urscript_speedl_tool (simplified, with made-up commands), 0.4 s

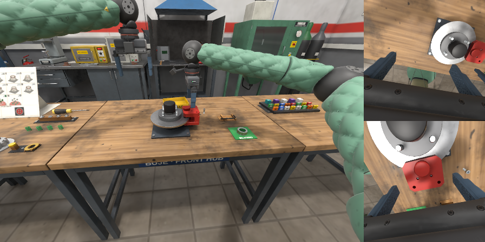R 45 256 608, 0 100 0, -9 0 100, 110. L -193 121 581, 0 100 0, 99 0 10, 110. Base. Head -6 31. Camera 409, 0 53 85, 100 0 0

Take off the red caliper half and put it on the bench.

right: speedl(in_tool([0.001, -0.002, 0.048, -0.02, 0.02, 0.00]), a=5)
right: rq_move(1)
left: speedl(in_tool([0.000, 0.000, 0.000, 0.00, 0.00, 0.00]), a=5)
left: rq_move(0)
set_base([0.000, 0.000, 0.000])
set_head([0.00, 0.00])
